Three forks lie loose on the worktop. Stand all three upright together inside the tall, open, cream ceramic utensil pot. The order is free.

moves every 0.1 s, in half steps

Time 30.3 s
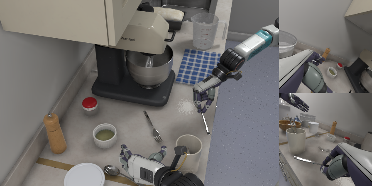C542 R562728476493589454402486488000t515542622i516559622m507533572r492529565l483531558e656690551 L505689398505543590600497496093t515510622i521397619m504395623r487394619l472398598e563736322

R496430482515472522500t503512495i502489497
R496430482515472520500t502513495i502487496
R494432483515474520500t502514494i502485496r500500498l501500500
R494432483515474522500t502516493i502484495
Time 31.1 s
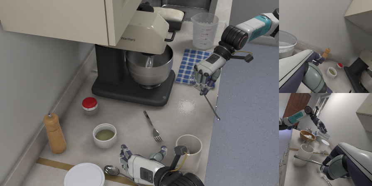C542 R559698469479593471425465444000t516542622i516557621m507533571r492529565l483531557e647680550 L505689398505543590600497496093t515510622i521397619m504395623r487394619l472398598e563737322

R493442475515472522500
R492452469515474522500
R489460465515474522500
R487464463515472520500
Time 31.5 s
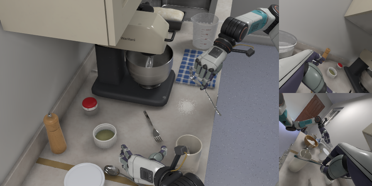C542 R557688464470592476442462428000t516542622i516557621m507533571r492528564l483531557e638676549 L505689398505543590600497496093t515510622i521397619m504395623r487394619l472398598e563736322

R487466461515472520500
R486466459515474522500
R486466459515474522500
R487468461515474522500t502512495i501492498m500500498e453478480
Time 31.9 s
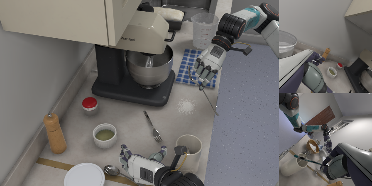C542 R553680454458589480468465412000t516542622i516557621m507533571r492528564l483531557e627672546 L505689398505543590600497496093t515510622i521397619m504395623r487394619l472398598e563736322

R487468461515472522500t501508497i500496499e455478480
R488470459515472522500t502510496i501494498m500500499
R486474459515474520500t502512496i501492498
R486482459515474520500t502513495i502488497
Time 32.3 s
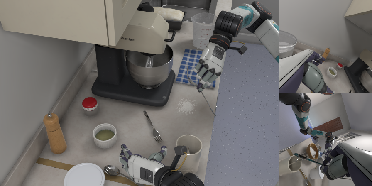C542 R550673445448583480492472404000t516542622i516559622m507533570r492528564l483531557e616668541 L505689398505543590600497496093t515510622i521397619m504395623r487394619l472398598e563736322

R486490459515472522500t501510496i501490497
R486496459515472522500t502512495i502488497
R484498460515474522500t502514494i502487496
R484500458517474522500t502513494i502490497
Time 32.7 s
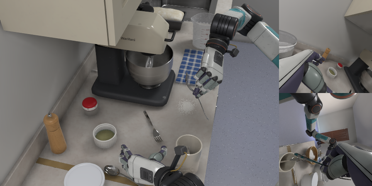C542 R546672436440577478516485402000t516542622i516558621m507533570r492528564l483531557e606668535 L505689398505543590600497496093t515510622i521397619m504395623r487394619l472398598e563736322

R486500459515474522500t501511495i501491497e460494469
R489500463513476518500t501507497i501495498e468490472
R490500469512478517500t501508497i501492498e471496476
R493500477510484513500t501506498i501493499l500500501
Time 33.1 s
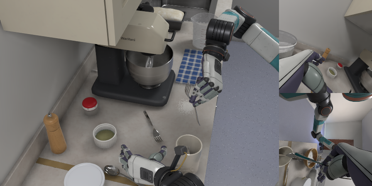C542 R543672428433570474535499406000t516542622i516559622m507533570r492528564l483531557e597666529 L505689398505543590600497496093t515510622i521397619m504395623r487394619l472398598e563736322

R494500487505492507500m500500501
R499500494
hold
R502498500500500500500
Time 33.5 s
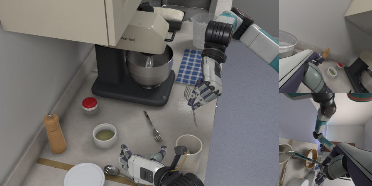C542 R542672426432568473539503408000t516541622i516558622m507533571r492529564l483531557e596666527 L505689398505543590600497496093t515510622i521397619m504395623r487394619l472398598e563736322

hold
R500500500
R500514500
R500532500
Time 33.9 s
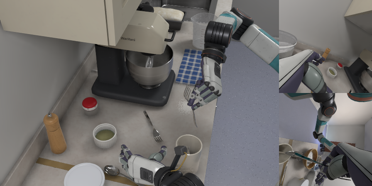C542 R542672426432568473539503408000t516541622i516558622m507533571r492529564l483531557e595667527 L505689398505543590600497496093t515510622i521397619m504395623r487394619l472398598e563736322

R498558500498500500500
R496580499e504542518
R498590500498500500500e504542518
R502592502e508544515
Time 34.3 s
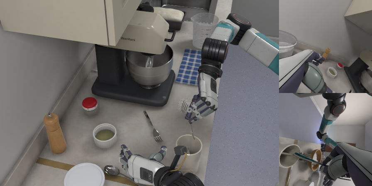C542 R541687426432568473539502408000t516541622i516558622m507533571r492529564l483531557e596675530 L505690398505543590600497496093t515510622i521397619m504395623r487394619l472398598e563737322

R506594501
R508592501t500509497
R508584503t500508497i501495499r499501499
R506570503
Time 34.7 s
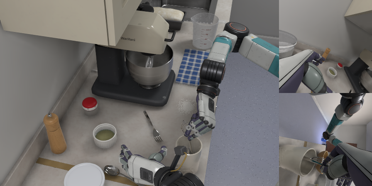C542 R542707426432568472539502408000t516541622i516558622m507533571r492529564l483531557e598686533 L505690398505543590600497496093t515510622i521397619m504395623r487394619l472398598e563736322

R506552501l501500501e504522503
R506536501
R504522501
R502512502
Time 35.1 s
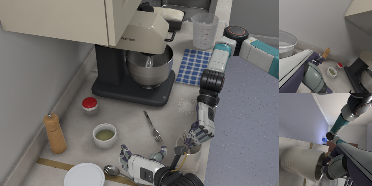C542 R543718426432568472539502408000t516541622i517558622m507533571r492529565l483531557e599691534 L505689398505543590600497496093t515510622i521397619m504395623r487394619l472398598e563736322

hold
hold
R502500500
hold
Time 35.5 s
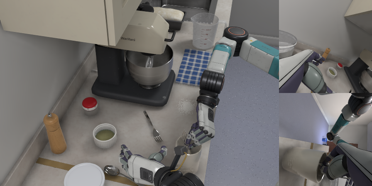C542 R544719427432568473539502408000t516541622i517558622m507533571r492529565l483531557e599691534 L505689398505543590600497496093t515510622i521397619m504395623r487394619l472398598e563736322

Rt501506498i500496499r500500499
R500498500t500502500i500499500l500500501
Rt500499500i500501500r499500500l499500500
Rr499500500l501500500
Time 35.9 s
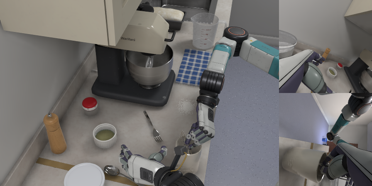C542 R544719427432568473539502408000t516540623i517560622m507533571r492529565l482531557e599691534 L505689398505543590600497496093t515510622i521397619m504395623r487394619l472398598e563736322

Rt500499499i500501500r500500499l501500500
Ri500501500r501500500l501500500
Rt500497500i500503501
Rt500492500i499506501m500500505r500500503l500500504
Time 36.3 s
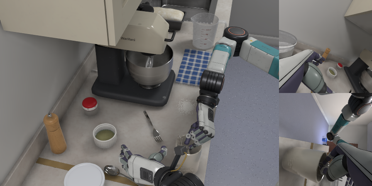C542 R544719427432568473539502408000t515538622i517562622m507533572r492529565l483531557e599691534 L505689398505543590600497496093t515510622i521397619m504395623r487394619l472398598e563736322

Rt500489500i499508501m499501510r499501505l500500505
Rt500490500i499507501m499502511r499501505l500501509
Ri499503500m499503508l500501506
Rm500502506r500501503
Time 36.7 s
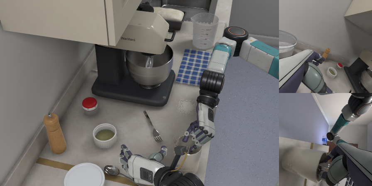C542 R544719427432568473539502408010t515527622i515569623m506535583r492530572l482531565e599691534 L505689398505543590600497496093t515510622i521397619m504395623r487394619l472398598e563736322

Rm500501503r500501503l500501502
Rm500501502r500501503l500501502
Rr500501503l500501502
Rl500501502
Rr500500503l501500504
hold
Rl500500502
Rl500500501
R504496501
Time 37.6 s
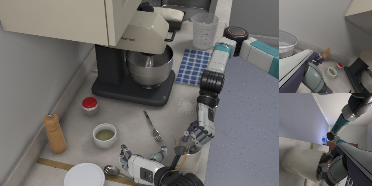C542 R544719427432568473539502408011t515526622i515569623m506536586r492531578l482532570e599691534 L505689398505543590600497496093t515510622i521397619m504395623r487394619l472398598e563736322

R510490503
R517476506500502500500
R523462509500504500500
R525444509500508498500
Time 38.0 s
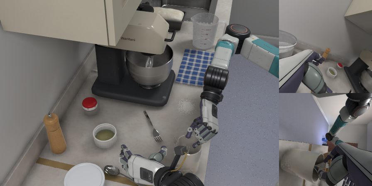C542 R547714428431568474537502407011t515526622i515569623m506536586r492531578l482532570e601688536 L505689398505543590600497496093t515510622i521397619m504395623r487394619l472398598e563736322

R523430509500510498500
R513426510498516498500e514444502
R502432514498522498500
R489452520499528496500
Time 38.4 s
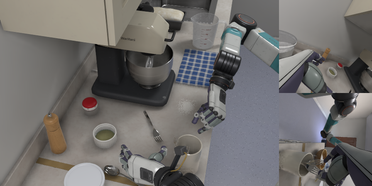C542 R550701430430568480528500404011t515526622i515569623m506536586r492531578l482532570e605677537 L505689398505543590600497496093t515510622i521397619m504395623r487394619l472398598e563737322

R477472527497530496500
R470486532497534496500
R468496535497536496500
R466500533499536496500
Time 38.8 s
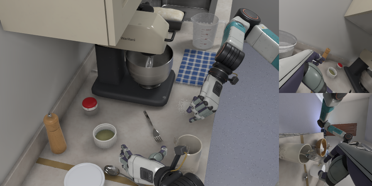C542 R544696438430571498501498400011t515526622i515569623m506536586r492531578l482532570e606673537 L505689398505543590600497496093t515510622i521397619m504395623r487394619l472398598e563736322

R466500533499536496500
R466502535497536496500
R466508535497534496500
R466524533499534496500e491496493
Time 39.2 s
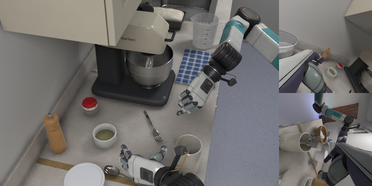C542 R536697446434573516474497404011t515526622i515569623m506536586r492531578l482532570e606672536 L505689398505543590600497496093t515510622i521397619m504395623r487394619l472398598e563736322

R468538531499536496500
R470552530497536496500
R470562530497536496500
R469566528499536496500
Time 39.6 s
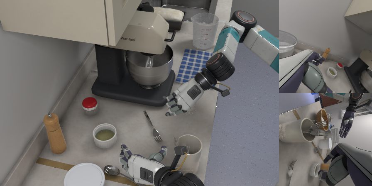C542 R530706453442576530452497413011t515526622i515569623m506536586r492531578l482532570e602675535 L505689398505543590600497496093t515510622i521397619m504395623r487394619l472398598e563737322

R469568528499536494500
R469570528497536496500
R470570530497534496500
R471568528499532496500e475530481
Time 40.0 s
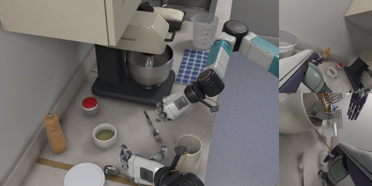C542 R523723461456579544427498431011t515526622i515569623m506536586r492531578l482532570e596684531 L505689398505543590600497496093t515510622i521397619m504395623r487394619l472398598e563737322

R475566526499530496500
R478560519500526498500
R484552516500520498500
R489536512500512498500
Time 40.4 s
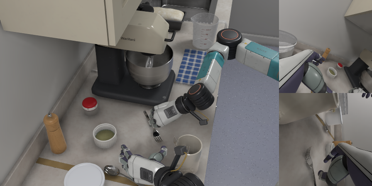C542 R518737466468580551415500447011t515526622i515569623m506536586r492531578l482532570e592691528 L505690398505543590600497496093t515510622i521397619m504395623r487394619l472398598e563736322

R495520507500508500500
R498508502
hold
hold
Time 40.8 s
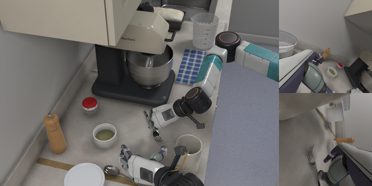C542 R517740467470580552413500450011t515526622i515569623m506536586r492531578l482532570e591693527 L505689398505543590600497496093t515510622i521397619m504395623r487394619l472398598e563736322

hold
R500506502t500501500
R499516504t500506499i501496500m500499499r500500499
R497526506t500501500i500501500m500500501
R497530506t500502500i500499500
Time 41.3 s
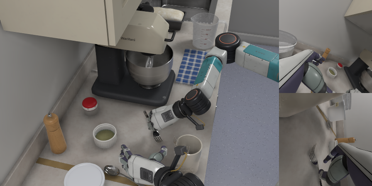C542 R517742468470580552413500450007t515529622i515567623m506536586r492531578l482532570e592695528 L505689398505543590600497496093t515510622i521397619m504395623r487394619l472398598e563736322

R497526506t500498500
R499520506
R500510502
R500502500
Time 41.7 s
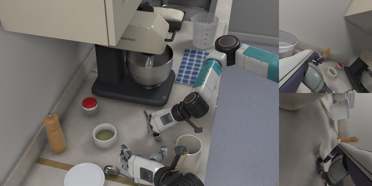C542 R516748469470580552413500450009t515528622i515567623m506536587r492531578l482532570e592698528 L505689398505543590600497496093t515510622i521397619m504395623r487394619l472398598e563736322

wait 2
Rt500501500i500498500
Rt500505500i501495499
hold
Rt500504500i500498500
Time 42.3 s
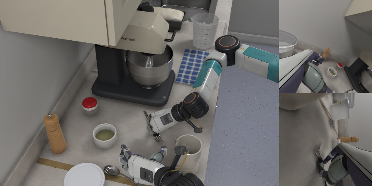C542 R516748469470580552413500450003t515532622i516563622m506536587r492531578l482532570e592698528 L505689398505543590600497496093t515510622i521397619m504395623r487394619l472398598e563736322

Rt500504500i500502500
Rt500504500
Rt500504500i500498500
Rt499504500i500496499
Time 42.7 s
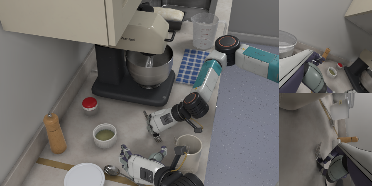C542 R516748469470580552413500450000t516536622i516564623m506536587r492531578l482532570e592698528 L505689398505543590600497496093t515510622i521397619m504395623r487394619l472398598e563736322

Rt499504500i500495499
Rt500504500
Rt501500500i499507501
Rt501504498i500502500m500499498
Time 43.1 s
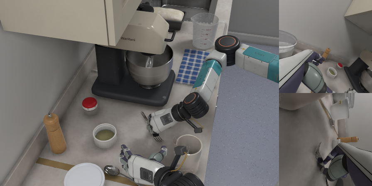C542 R516748469470580552413500450000t515538622i516564622m506537587r492531578l482532570e592698528 L505689398505543590600497496093t515510622i521397619m504395623r487394619l472398598e563736322

Rt501508496i501496499m500498496r500499496l501499497
Rt501509496i501492498m500498496l502499496
Rt501508497i501493499m500498496r500499496
Rt500504499i500497500m500498496r500499496l502500496
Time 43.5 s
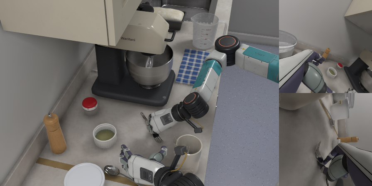C542 R516748469470580552413500450000t516542620i516561622m506535584r492530574l483531566e592698528 L505689398505543590600497496093t515510622i521397619m504395623r487394619l472398598e563736322

Rt500505499m500498496r500499496l501499496
Rt500507498i501494499m500498496r500499496l501499496
Rt500509498i501493499m500499496r500499496l501499496
Rt500510497i501493498m501499496r500499496
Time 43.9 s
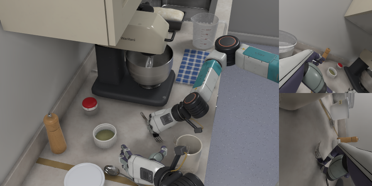C542 R516748469470580552413500450000t516542621i516560622m506534581r492529570l484530561e592698528 L505689398505543590600497496093t515510622i521397619m504395623r487394619l472398598e563736322

Rt500511496i501493498m501499496r500499496
Rt500511496i501491498m501499496r500499496l500501499
Rm500499496r500500496l500501499
Rt500511496i501490497m500499496l500501499
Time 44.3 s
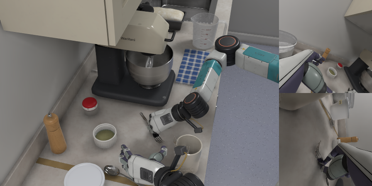C542 R516748469470580552413500450000t516543621i516560622m507535579r492528566l483530558e592698528 L505689398505543590600497496093t515510622i521397619m504395623r487394619l472398598e563736322

Rm500499496r499500497l500501499
Rt501512495i502489497m500499496r499500497
Rm500499496
Rm500499496l501500500
Rt501512495i502488497m501499496
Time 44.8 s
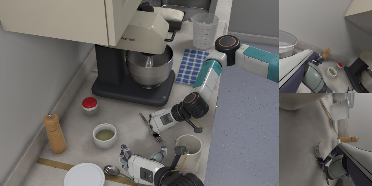C542 R516748469470580552413500450000t516543621i516561622m506534575r492528564l483531557e592698528 L505689398505543590600497496093t515510622i521397619m504395623r487394619l472398598e563736322

Rm501499496
Rt501512495i502487497
Rm500499497
Rt501513494
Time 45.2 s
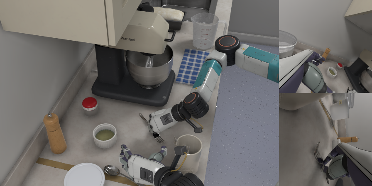C542 R516748469470580552413500450000t516543621i517560622m507533571r492528564l483531556e592698528 L505689398505543590600497496093t515510622i521397619m504395623r487394619l472398598e563736322

R500494500t502514494i502487496
R500486500
R502470500498500498500t502515494e501476504
R504452497494500497500t502515493i501487496e503466506
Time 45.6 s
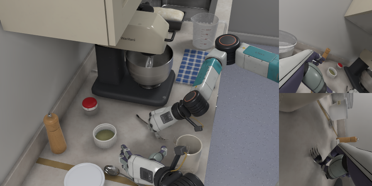C542 R516744469470580552413500450000t516548620i518555621m507533571r492528564l483531556e592695528 L505689398505543590600497496093t515510622i521397619m504395623r487394619l472398598e563737322

R505432491487502496500t501509497i501493498e505462507
R506416487481506492500t501511496i501491497
R510404485474506489500t500497502i500501500m499503516r499503514l499502514
R512396484470506488500i500497499
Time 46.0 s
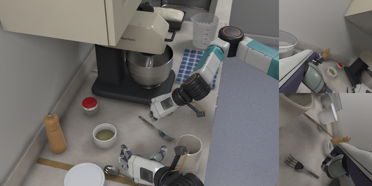C542 R517730466475587543412498452000t515546621i517556621m507533571r492528565l483531557e593687529 L505689398505543590600497496093t515510622i521397619m504395623r487394619l472398598e563737322

R512394484470508488500t500498501i500499500
R512396482470508488500i499506501r500501503l500501504e504454497
R511398480468508486500i499504501e501454494
R513398478468508486500i500499500
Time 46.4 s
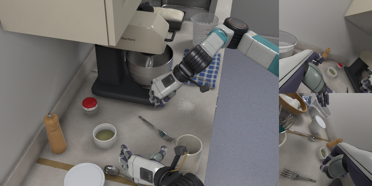C542 R521705461487597520409496459000t517543622i516561622m506535584r491531579l482532570e594677529 L505689398505543590600497496093t515510622i521397619m504395623r487394619l472398598e563737322

R519408473468508488500i501496499
R522420465468508488500i501496499
R527430458468508486500i500497499
R532438451468508486500i500499500
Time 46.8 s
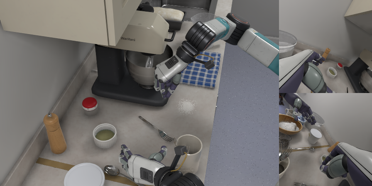C542 R526687453497600496406496466000t517543623i517556621m506536585r491531579l482532570e593672527 L505689398505543590600497496093t515510622i521397619m504395623r487394619l472398598e563737322

R533444447468508486500i500501500
R533450447466508486500i500499500e495486491
R535458447466508486500i500497499
R537468445466508486500i500496499
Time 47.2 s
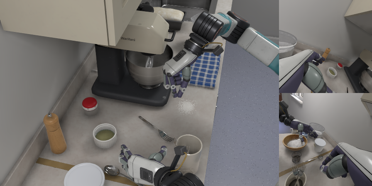C542 R534675440506595471404497473000t517542623i517556621m506536585r491531579l482532570e592669525 L505689398505543590600497496093t515510622i521397619m504395623r487394619l472398598e563736322

R525484460477506491500t498503498i500498499r500500499
Rt499505497i501497499m501499498r500499496l501499498
Rt499506498i501497499m501498496l501499496
Rm501498496r500499496
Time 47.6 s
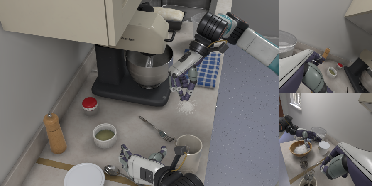C542 R537673435509591461403499475000t517543622i517555621m506536584r491531576l482532568e591670524 L505689398505543590600497496093t515510622i521397619m504395623r487394619l472398598e563736322

R502498500i500497499m500498496r500499496l501500497
Rm500498496r500499496l501500498
Rm500498496r500499496
R500500500m501498496l501500499
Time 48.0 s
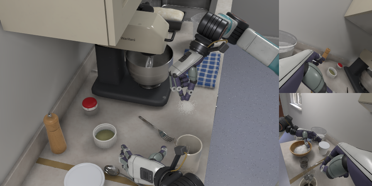C542 R537673435509592461403499475000t517543622i517555621m506535582r491530572l483531564e591670524 L505689398505543590600497496093t515510622i521397619m504395623r487394619l472398598e563736322

Rr500500497
Rm501499496
hold
R500504502t498503498i500498500m500499498r500500499l501500501
R499512504504498501500t498496499i499504501m500499501r500501502l500500503
R496524513511494507500t498488500i498510502m500501505r500500505l500501506
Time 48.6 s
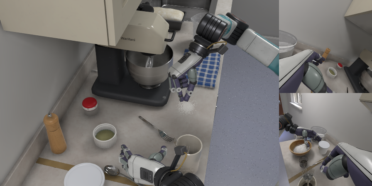C542 R536675436508593463403498474000t516541622i517557621m506535582r492530573l482531565e591670524 L505689398505543590600497496093t515510622i521397619m504395623r487394619l472398598e563736322

R491540519517490510500t498486500i498512502m500501505r500500505
R487556526524488511500t499489500m500501503r500501503l500501505
R484568530528486512500m500501502r500501502
R484572534528486516500
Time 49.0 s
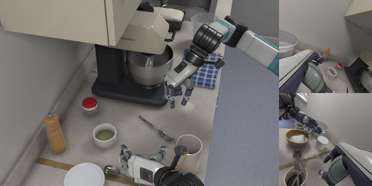C542 R533689442502598481407495464009t515528622i515567623m506536586r492531578l482532570e592675526 L505690398505543590600497496093t515510622i521397619m504395623r487394619l472398598e563736322

R485574536528486516500
R484576534530484516500
R482576533530484516500e512522515
R484576534530486516500e512522513
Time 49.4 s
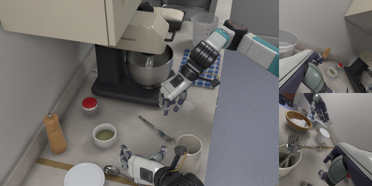C542 R529706451491599504412493452009t515528622i515568623m506537587r492531578l482532570e594681530 L505690398505543590600497496093t515510622i521397619m504395623r487394619l472398598e563736322

R484576534530486516500e512524513
R484576534530484514500
R484576534530484514500
R484576534528486514500
